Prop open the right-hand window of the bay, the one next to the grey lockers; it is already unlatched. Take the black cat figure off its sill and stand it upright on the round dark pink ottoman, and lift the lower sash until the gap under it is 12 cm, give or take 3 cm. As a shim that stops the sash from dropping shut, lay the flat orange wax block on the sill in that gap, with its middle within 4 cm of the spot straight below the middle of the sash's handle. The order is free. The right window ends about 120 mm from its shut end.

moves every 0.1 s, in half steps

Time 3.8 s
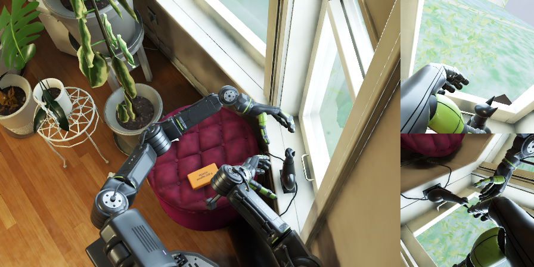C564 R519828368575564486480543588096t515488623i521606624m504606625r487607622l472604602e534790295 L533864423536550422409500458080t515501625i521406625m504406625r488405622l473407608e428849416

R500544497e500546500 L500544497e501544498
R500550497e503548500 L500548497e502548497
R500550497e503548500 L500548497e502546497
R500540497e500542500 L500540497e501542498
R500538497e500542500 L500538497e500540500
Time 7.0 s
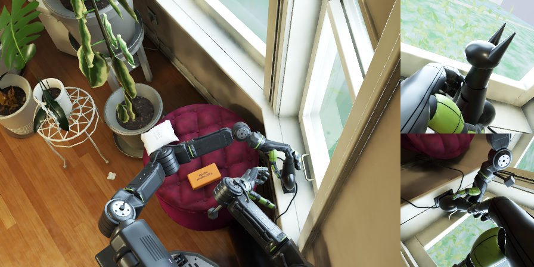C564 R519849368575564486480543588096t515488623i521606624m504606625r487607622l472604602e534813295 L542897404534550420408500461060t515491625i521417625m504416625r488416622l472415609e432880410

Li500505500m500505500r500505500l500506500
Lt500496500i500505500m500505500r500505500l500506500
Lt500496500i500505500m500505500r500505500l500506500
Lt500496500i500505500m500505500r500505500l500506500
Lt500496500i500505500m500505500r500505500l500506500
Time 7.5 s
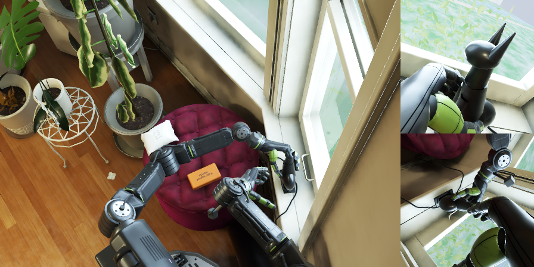C564 R519849368575564486480543588096t515488623i521606624m504606625r487607622l472604602e534813295 L542897404534550420408500461048t515487625i521424625m504423625r488423622l472423609e432880410

Lt500501500i500505500m500502500r500505500l500506500
Lt500495499i500502499r500505500l500502500
Lt501481497i500508499m500505499r500502500
Lt502468493i500513497m500508498r500503499
Lt502465491i500515496m500509497r500505499
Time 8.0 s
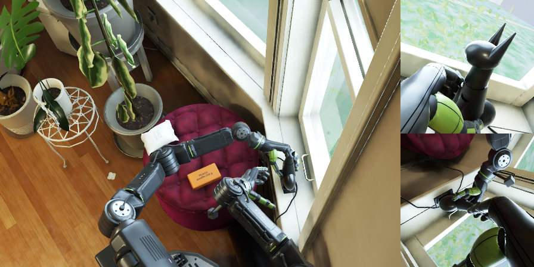C564 R519849368575564486480543588096t515488623i521606624m504606625r487607622l472604602e534813295 L542897404534550420408500461043t516484624i521427625m504425626r488427622l472428609e432880410

L500494497t502465491i499518496m501512497l500503500
L500490497t502466490i499519495
L500486497
L500480497t503465490
L498470499
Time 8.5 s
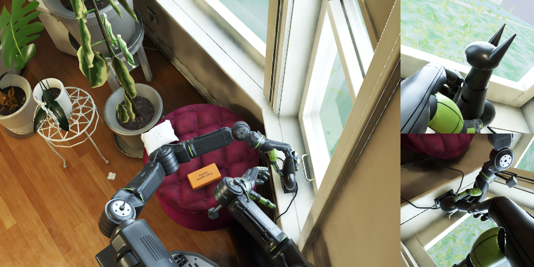C564 R519849368575564486480543588096t515488623i521606624m504606625r487607622l472604602e534813295 L542895404534550420408500461042t515484625i521428625m504426626r487427622l472431609e431879410

L498456499
L498446499
L498448499e502476514
L498464499e502480511
L500482497500502500500
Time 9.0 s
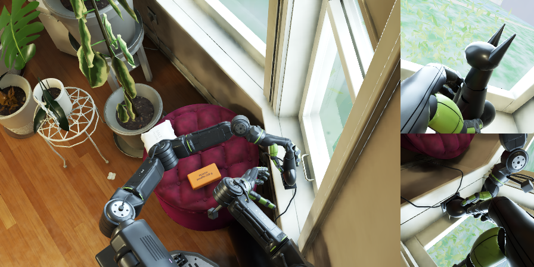C564 R519849368575564486480543588096t515488623i521606624m504606625r487607622l472604602e534813295 L542885404534550420408500461042t515484625i521428625m504426626r487427622l472431609e431875413

L500492497
hold
hold
hold
hold
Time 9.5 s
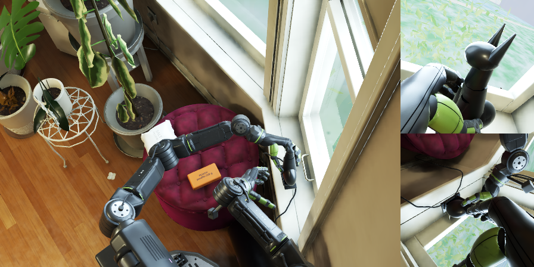C564 R519849368575564486480543588096t515488623i521606624m504606625r487607622l472604602e534813295 L542884404533550420408500462042t515484625i521428625m504426626r487427622l472431609e431874413

R500500497497494498500 L476498509500494500500
R497504498492488494500 L450500522500488500500
R495508496487480490500 L424500537500482500500
R495508496483476489500 L407502542500480500500
R497510498481474488500 L402506549500478500500
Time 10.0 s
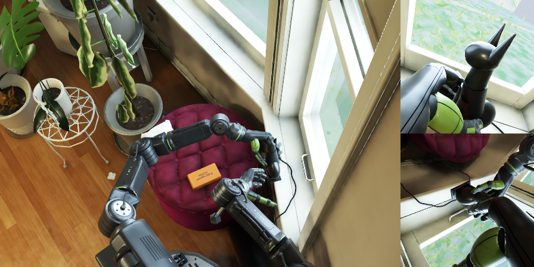C564 R518851368581557492470554579096t515488623i521606624m504606625r487607622l472604602e533813296 L524886413545550426414500449042t515484625i521428625m504426626r487427622l472431609e413876418

R497510498480474487500 L404510553500478500500e389492511
R498512496480474487500 L410518559500476500500e396486504
R498510496481472488500 L416526564498476499500e407486497
R498510496481472488500 L427532570498476499500
R501512496480474490500 L434540573499476502500
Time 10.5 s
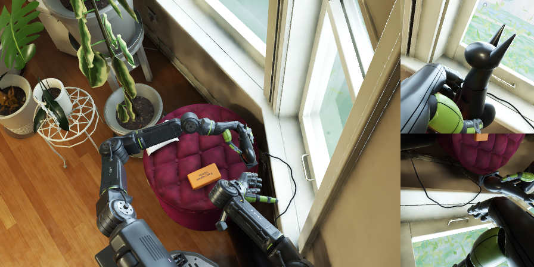C564 R518853368588548503460569560096t515488623i521606624m504606625r487607622l472604602e533813297 L504892429559550437427500432042t515484625i521428625m504426626r487427622l472431609e386873418

R500512497478474489500 L444546580500476500500
R500512497478474489500 L453550582500476500500
R501512496480474490500 L460554582500476500500
R502514497480474490500 L465556582500476500500
R504514495480474490500 L468560579500478500500
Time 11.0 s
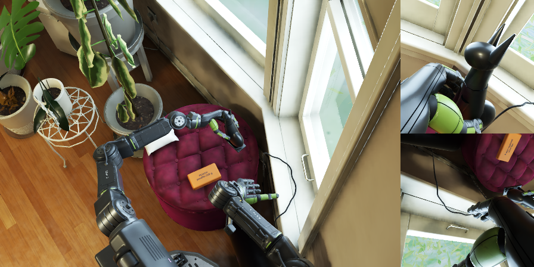C564 R518858369590539518457584532096t515488623i521606624m504606625r487607622l472604602e533814298 L491909454573550453446500416042t515484625i521428625m504426626r487427622l472431609e380877414

R504514495478472489500 L470562573500480500500
R508516496477472490500 L477566553500484500500
R510518497479474491500 L487566533500490500500
R512516497479476491500e500498500 L495570516502494501500
R512516497479474491500 L499568504
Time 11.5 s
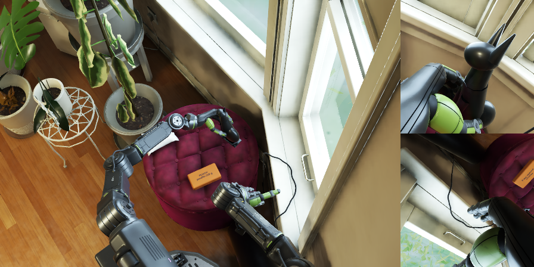C564 R520862369588537532460591506096t515488623i521606624m504606625r487607622l472604602e533814298 L486927465577550460454500411042t515484625i521428625m504426626r487427622l472431609e387888409

R512516497478474493500 L500560500
R511516496479478494500 L500544500
R508512496485484493500 L500530500501500498500
R505508496491488496500 L500522500
R502502497 L500520497
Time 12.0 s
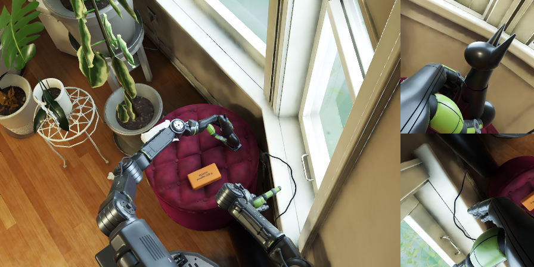C564 R523866369583537542467593483096t515488623i521606624m504606625r487607622l472604602e533815298 L486940466577550461454500411042t515484625i521428625m504426626r487427622l472431609e395894405

L500516497
R500498497500500500500 L500508497
hold
L500494500
hold
Li499518495m500511497r501506498
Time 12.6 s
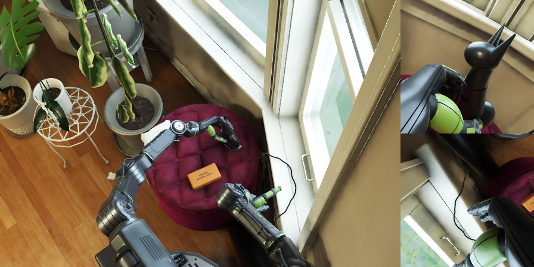C564 R523866369583538542467593483096t515488623i521606624m504606625r487607622l472604602e533815297 L486943465577550461454500411042t515484625i521428625m504426626r487427622l472431609e397895405

hold
hold
R501496496
R499494494 Lr501504499
hold
